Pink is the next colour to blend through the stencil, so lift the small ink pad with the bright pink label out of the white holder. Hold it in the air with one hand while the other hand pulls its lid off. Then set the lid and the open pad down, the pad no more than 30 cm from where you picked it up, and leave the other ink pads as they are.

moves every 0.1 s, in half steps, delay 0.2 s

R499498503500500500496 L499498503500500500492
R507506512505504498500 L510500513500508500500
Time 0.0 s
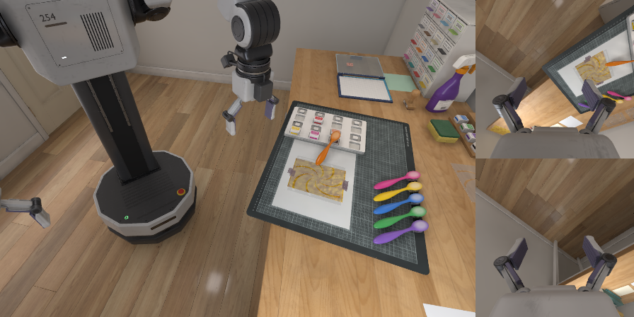C545 R402600301500600500584500554096e364510362 L507591368500600500584500554096e467506430

R523520527512512493493 L528502529500518500488
R541532543519520489500 L552506549500526500500
R553538555525524487496 L572512564500530500493
R559540559527526486500 L581518576500530500500
R561538559528528485496 L585522578500530500493
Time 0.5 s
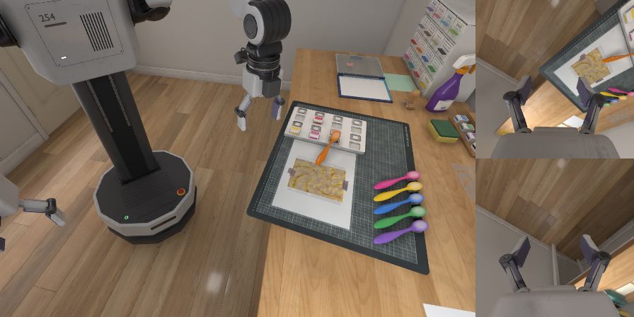C545 R409606308507599512590489543084e367514361 L516593376500600500592500539073e475506436

R562534556530528483500 L582526577499530498500
R561532554530528483496 L581532576501530497492
R562530551528528483500 L579536575501530497500
R564528551528528483496 L581538574501530497493
R566524550530528483500 L580542572501528497500
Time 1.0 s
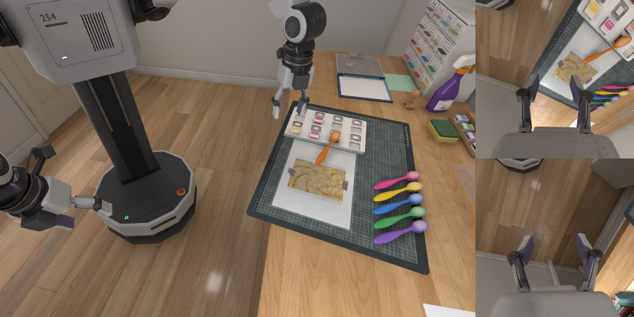C545 R425615322524592531594470515075e373523360 L537600394499600499599501514057e490510448

R567522547530528483500 L579546570501528497495
R565520543530528483500 L574552570501530497500
R561518539530528483500 L571556567501530497500
R560516537530528483500 L564564561501530497500
R561514534528528483500 L556570554501530497500
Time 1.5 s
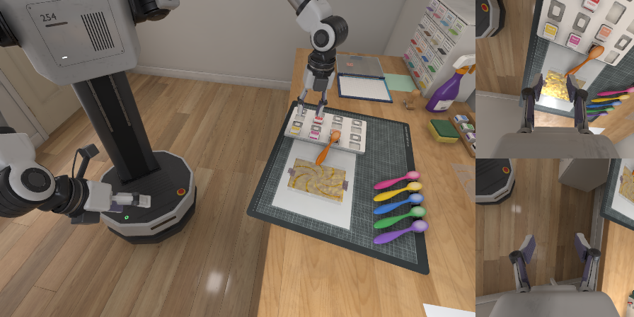C545 R442620333544578544590458484071e379532361 L557613412499600500599501488044e503522458

R557510530526526484500 L541566539499530498500
R548508525524524485500 L523556523499530498500
R531504517517516490500 L507534510501522497500
L499514503
hold
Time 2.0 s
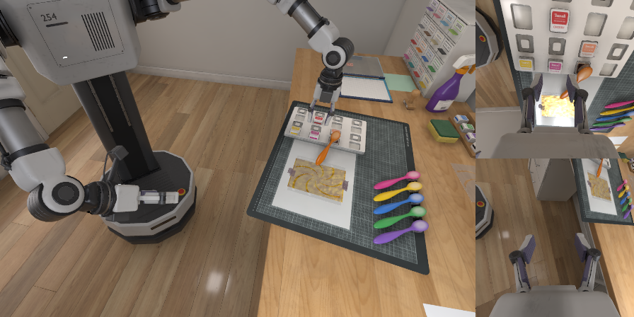C545 R456624340561563548579455458071e383540361 L567628420499600500593501464044e509535459

hold
hold
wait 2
L495494502
R495498502 L492494501
hold
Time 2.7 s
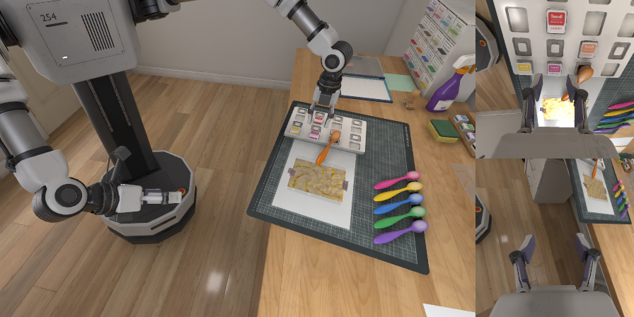C545 R456624340562562548578455457071e383540361 L567629420500600500593500464044e509536459

L495496502
R496498502
hold
L496500502
L496518500
L497540499
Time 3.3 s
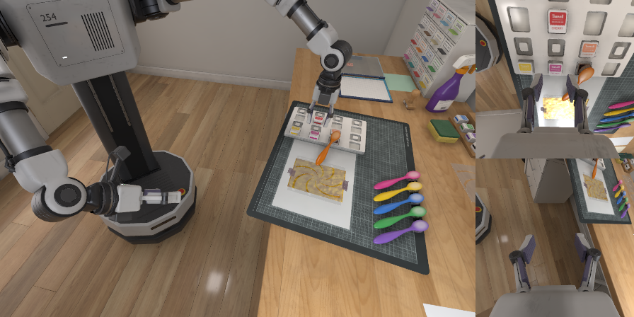C545 R456623340562562548578455457071e383540361 L567629420500600500593500464044e509535459

L497550499
L498546501
L496534502
L496522502
L496510502
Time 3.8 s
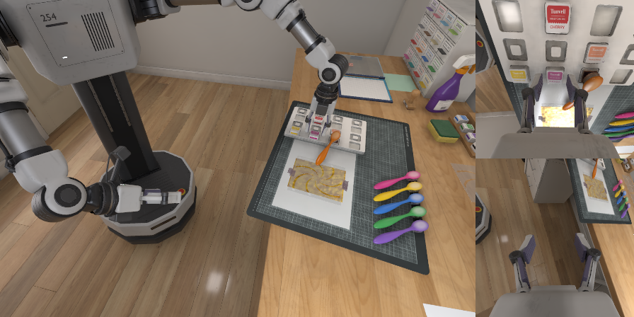C545 R456624340562562548578455457071e383540361 L567639420500600500593500464044e509543456

hold
hold
L496496502500500500480
hold
hold
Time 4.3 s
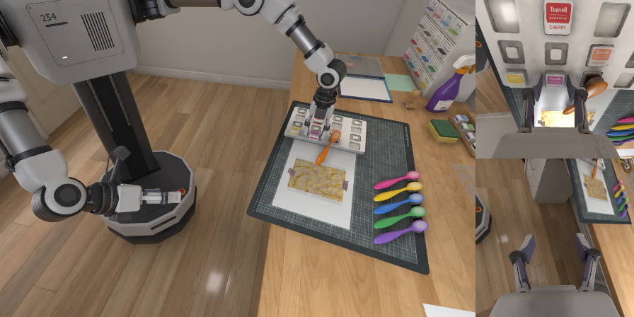C545 R456623340562562548578455457071e383540361 L567641420500600500593500464042e509545456

hold
hold
hold
R509500505505506496496 L496488502
R520502511510512493493 L496478502
R531504515516516491500 L496462502
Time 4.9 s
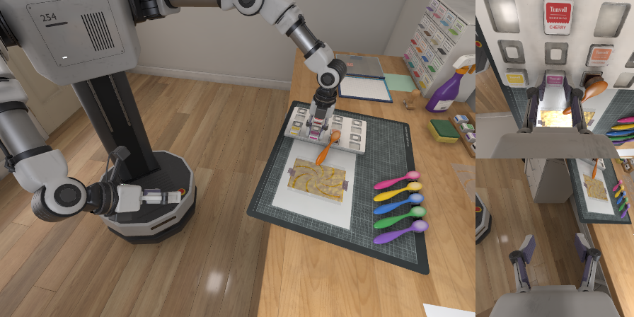C545 R458624340564560548576455454064e383540361 L567640420500600500593500464032e509544456

R535502515519518489497 L493452499
R537502514519520489500 L477442482500496500500
R536502513519520489500 L456444460500492500500
R533502511519520489500 L437454436500488500500
R533504510520520487495 L425468424501488502500
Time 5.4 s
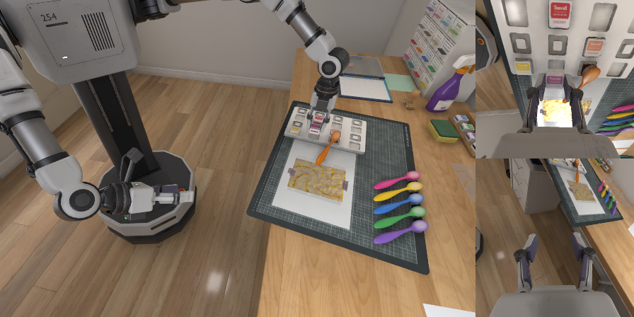C545 R467625344576547545564458436061e386546363 L562628415501600500594499467032e507534456

R532504508520520487500 L420480417501488502500
R531504506519520489497 L419486415498488501500
R529502507519520489500 L417490416498488501500
R527502506519520489497 L417492416498488501500
R524502505519520489500 L417494416498488501500
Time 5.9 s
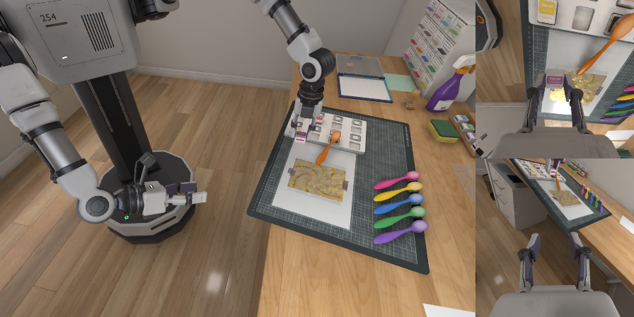C545 R475626345586533539550465421053e388553365 L545625395501600500597500476032e497527443

R523502503519520489497 L419496415498488501500
R523504503519520489500 L416498414499488503500
R520502500519520487500 L418498414499490503500
R520504500519520487500 L416498414498488501500
R517504499521520489500 L416500414500488500500
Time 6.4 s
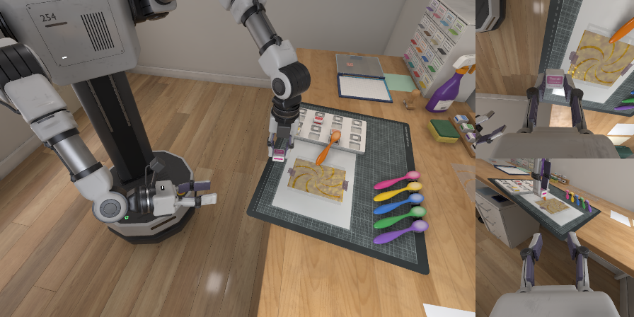C545 R482628345595518527531477408047e391559367 L523624372500600500599500487032e483528428

R515504500521520489500 L418500414498488501500
R514504496519520489500 L419500415498488501500
R512506497519520489500 L424498422498488501500
R510508498519520489500 L430500430498490501500
R507506497517518490500 L446500447498490501500
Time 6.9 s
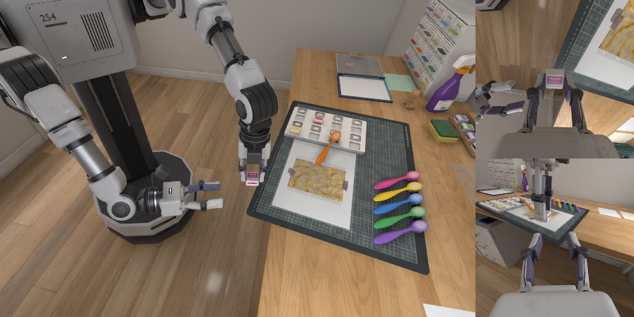C545 R487629344599505513513492401047e393565370 L504624351500600501600500498032e469537416

R505506498514516492500 L462498462498490501500
L479498483498492501500
L489498496
R497498503500500500500
hold
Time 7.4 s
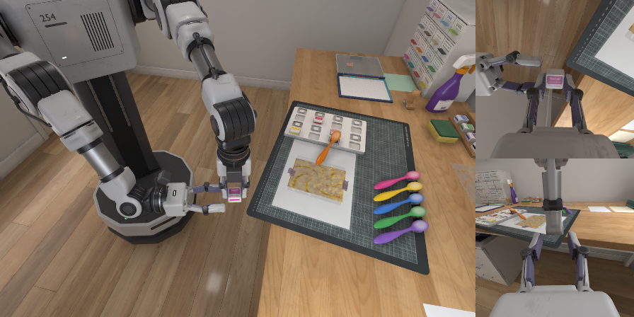C545 R488631343600500504504500400047e394569372 L497624344500600500600500504032e464544412

hold
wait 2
L499498507
hold
L498498505
hold
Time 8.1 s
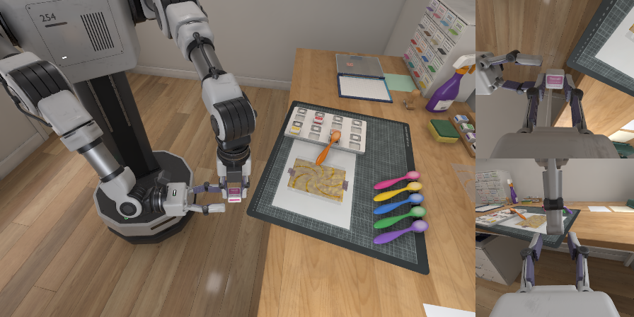C545 R488631344600500504504500400047e394569372 L497624344500600500600500504032e464543412

hold
R519496503
R539496505
R550498504
R545498504500502500494
R534498503
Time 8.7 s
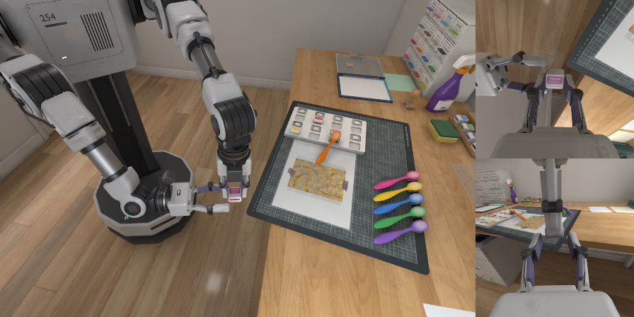C545 R493631344600500505505500400047e395574374 L497624344500600500600500504032e464543412

R519496503
R508496503
hold
hold
R495496502500500500488
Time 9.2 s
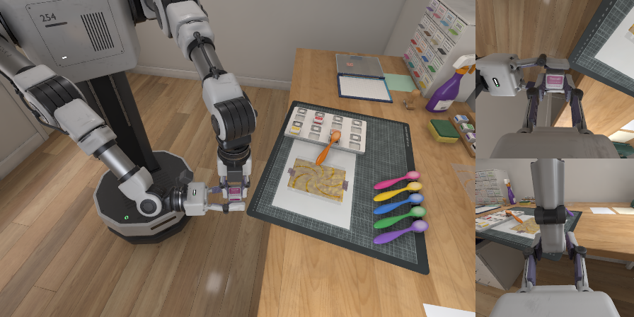C545 R500631344600500504504500400041e395580376 L497624344500600500600500504032e464543412

hold
hold
hold
hold
hold
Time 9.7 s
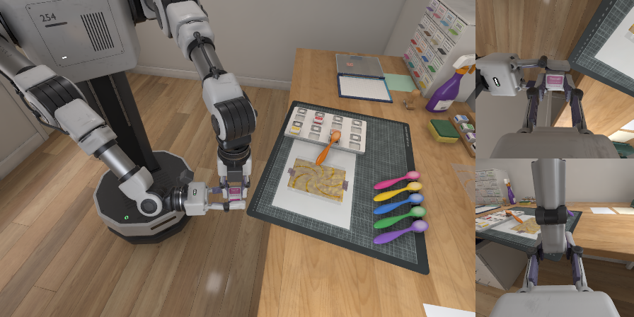C545 R500631344600500504504500400033e395580376 L497624344500600500600500504032e464543412

hold
L495492504
L495484504
L495472504
L501462508
L519462524
L541476543
L564500561
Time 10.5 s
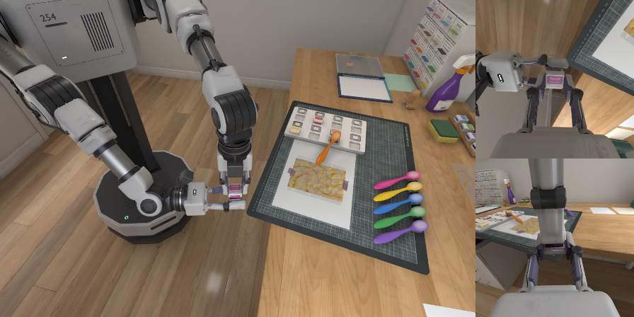C545 R500631344600500504504500400032e395580376 L499619345500600500600500504032e465538413

L577516571
L580534572
L574548568
L560568557
L545578543
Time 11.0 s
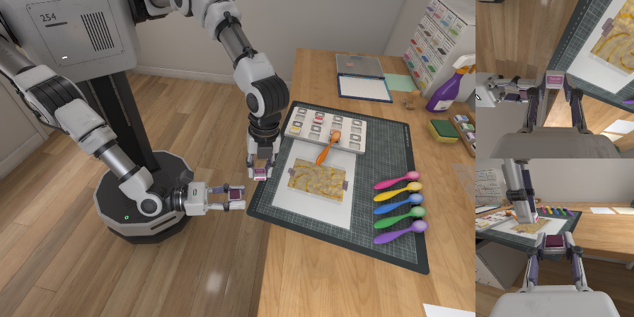C545 R500631344600500504504500400032e395580376 L519626363499600499600501504032e477535421

L527578527
L513566514
L501548506
L497532503
L496514502
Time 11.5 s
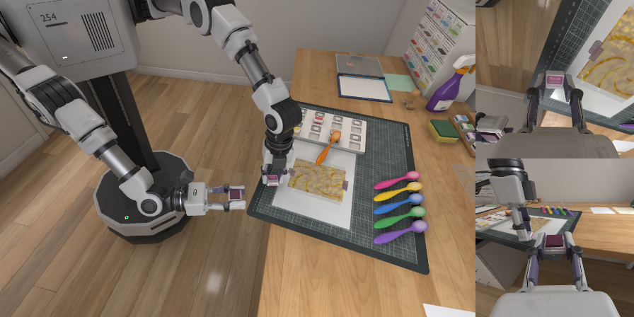C545 R500631344600500504504500400032e395580376 L525642368499600500600501504032e483548423

L496504502500500500511
hold
hold
hold
hold
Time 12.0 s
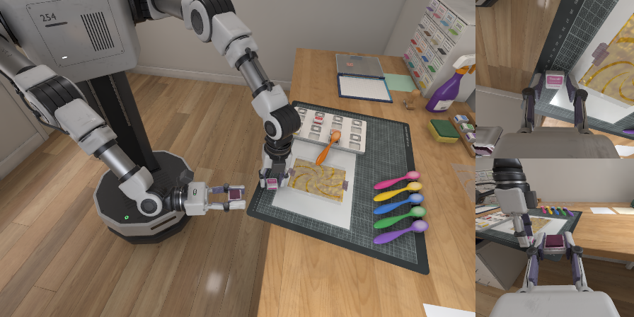C545 R500631344600500504504500400032e395580376 L525645368499600500600501504044e483550422

hold
hold
hold
L496496500
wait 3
L496480502
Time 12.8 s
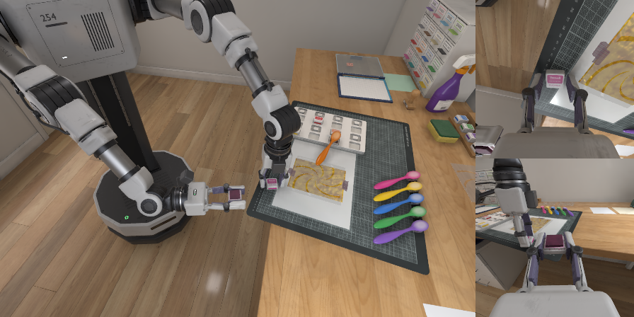C545 R500631344600500504504500400032e395580376 L525644367500600500600500504044e483550422

L495460502
L490438498499500498500
L481430491
L465426474
L447428460
L433440447
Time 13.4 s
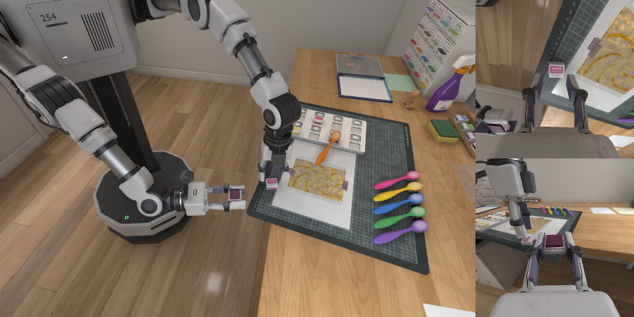C545 R500631344600500504504500400032e395580376 L523633366500600499600500504044e480539422

L427456443
L423472440
L423482440
L431492447
L445504459
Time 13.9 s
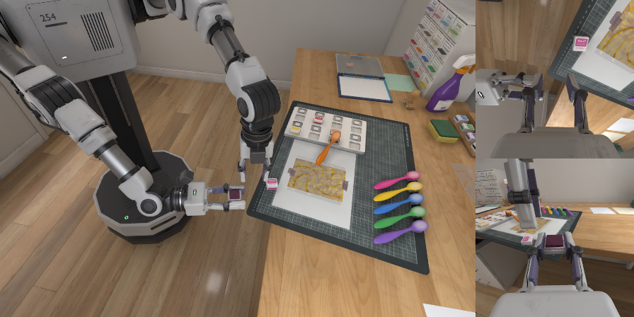C545 R500631344600500504504500400032e395580376 L504621350501600500600499504044e468537415

L468516477
L486528493
L497528503
L498522505
L497510503
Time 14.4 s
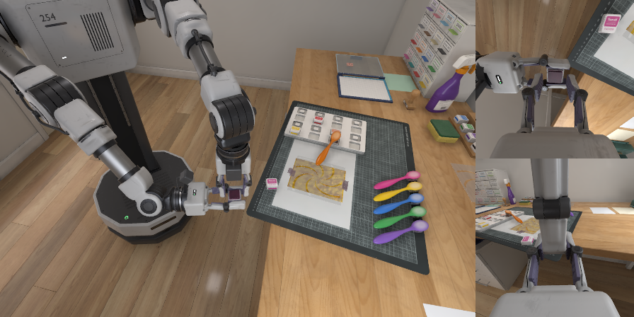C545 R500631344600500504504500400032e395580376 L497625344500600500600500504044e464544412

hold
hold
L497498503500500500485
hold
hold
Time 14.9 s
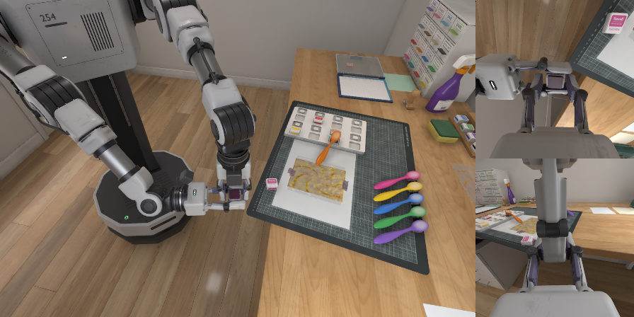C545 R500631344600500504504500400032e395580376 L497627344500600500600500504039e464546412

hold
hold
hold
R497496503500500500524
hold
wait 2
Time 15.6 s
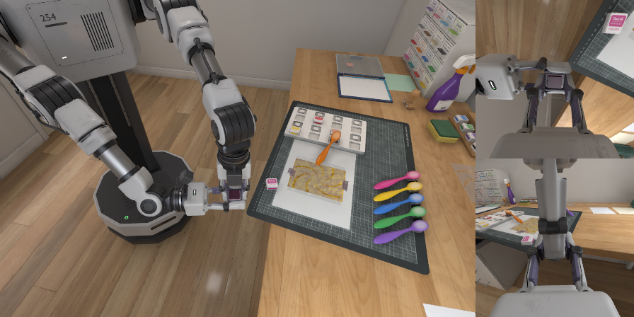C545 R500631344600500504504500400042e395580376 L497627344500600500600500504033e464546412

R482496504
R459496501
R432496499 L503496512
R414498498 L516496526
R417496499 L534498546
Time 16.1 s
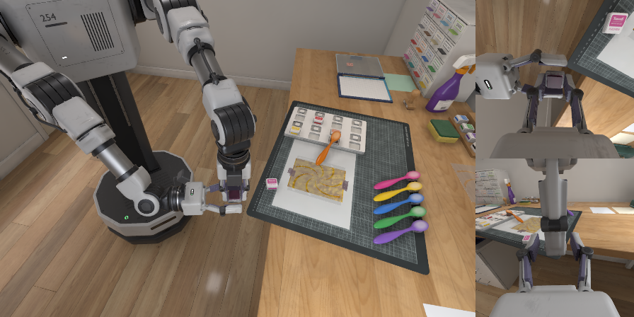C545 R494631344600500504504500400056e395573374 L498627344500600500600500504033e465545412

R430496500 L550502568
R452496499 L565506583
R474498501 L571510587
L572516589
L570522589
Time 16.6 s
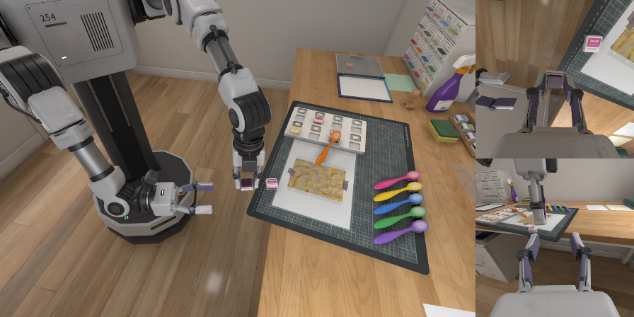C545 R479631343600500504504500400056e393563369 L511628360500600499600500504033e474535419

R498498501 L568528586
L564536581
L554542568
L536546547
L518544527
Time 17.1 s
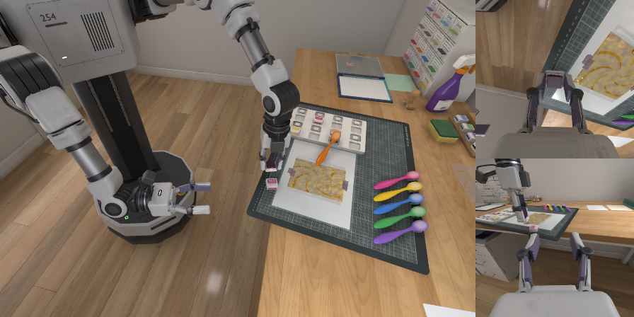C545 R479631343600500504504500400056e393563369 L528637380499600499600501504033e488534430

L505534511
L499520503
L498508501
L496500502499500498513
hold
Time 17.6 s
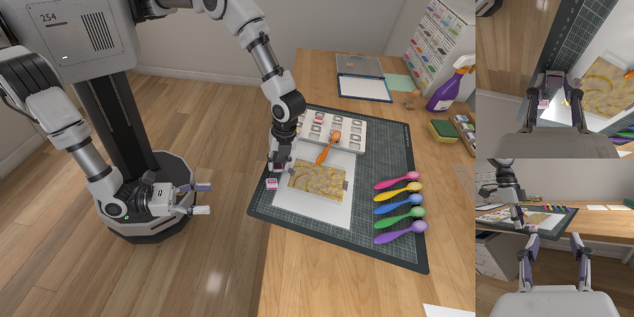C545 R479631343600500504504500400056e393563369 L531644384500600500600500504033e490540430

L498498501500500500500
hold
hold
hold
L496476502
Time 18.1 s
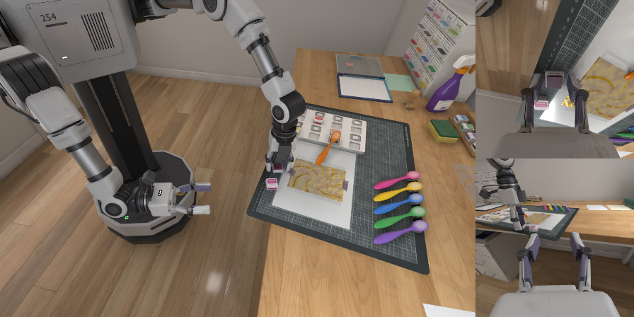C545 R479631343600500504504500400056e393563369 L531645384500600500600500504046e490540430

L496452502500500500514
L496426502
L496414502
L498416501
L498432501
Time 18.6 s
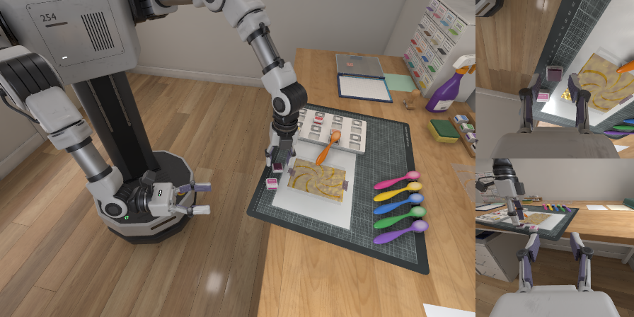C545 R479631343600500504504500400056e393563369 L531635384500600500600500504060e489531433

L496460502
hold
hold
hold
hold
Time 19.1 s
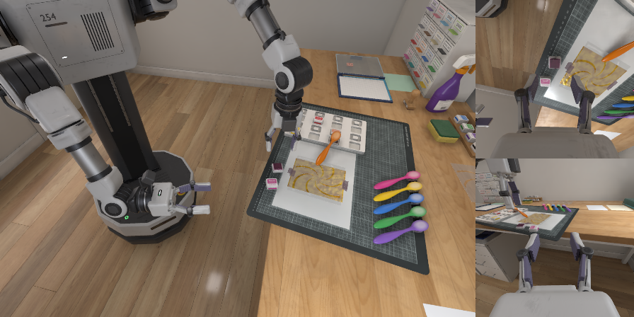C545 R479631343600500504504500400056e393564369 L531624384500600500600500504060e488525435

hold
hold
hold
hold
hold
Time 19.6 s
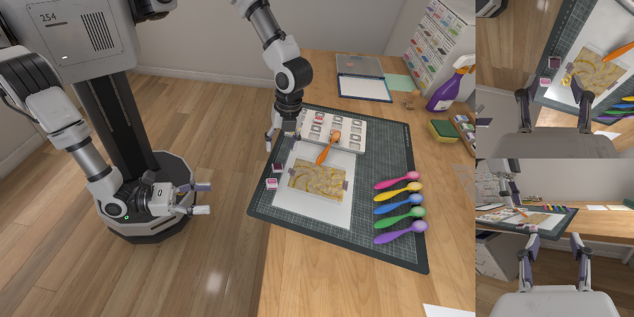C545 R479631343600500504504500400056e393563369 L531624384500600500600500504060e488525435

hold
hold
hold
hold
hold
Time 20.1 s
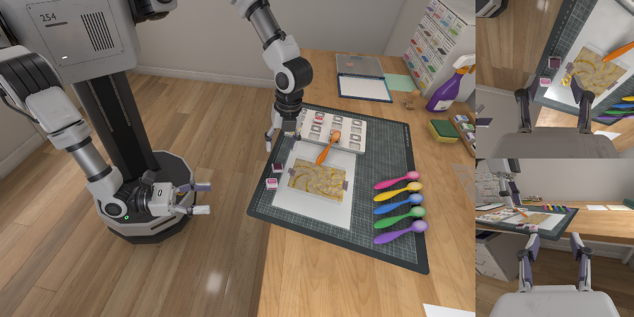C545 R479631343600500504504500400056e393563369 L531624384500600500600500504060e488525435

done
